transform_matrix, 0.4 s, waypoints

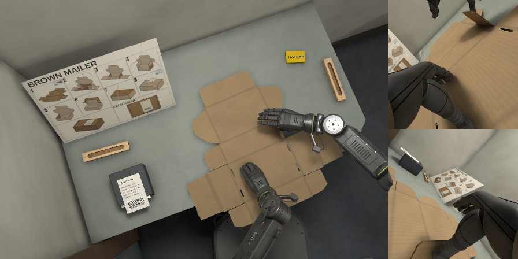R 524 21 837, 14 50 -85, 24 82 52, 81, tips 13 -10 103, 18 89 104, 4 89 105, -11 90 102, -24 88 86. L 356 81 764, 9 3 -100, -95 -31 -9, 81, tips 13 11 103, 18 -89 104, 4 -89 106, -11 -90 102, -24 -88 86. Base. Camera 295 308 2092, 18 -2 -98, -8 -100 1
right matrix: -0.960 0.240 0.145 0.524 0.280 0.817 0.503 0.021 0.002 0.524 -0.852 0.837; gripper: 0.081; thumb: 0.013 -0.010 0.103; index: 0.018 0.089 0.104; middle: 0.004 0.089 0.105; ring: -0.011 0.090 0.102; little: -0.024 0.088 0.086
left matrix: 0.308 -0.947 0.088 0.356 -0.951 -0.307 0.029 0.081 -0.001 -0.093 -0.996 0.764; gripper: 0.081; thumb: 0.013 0.011 0.103; index: 0.018 -0.089 0.104; middle: 0.004 -0.089 0.106; ring: -0.011 -0.090 0.102; little: -0.024 -0.088 0.086
base: 0.000 0.000 0.000

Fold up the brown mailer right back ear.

right matrix: -0.960 0.252 0.120 0.521 0.279 0.862 0.423 0.046 0.003 0.440 -0.898 0.788; thumb: 0.014 -0.010 0.103; middle: 0.003 0.089 0.106
left matrix: 0.301 -0.954 -0.001 0.357 -0.954 -0.301 0.001 0.082 -0.001 0.000 -1.000 0.765; thumb: 0.015 0.006 0.105
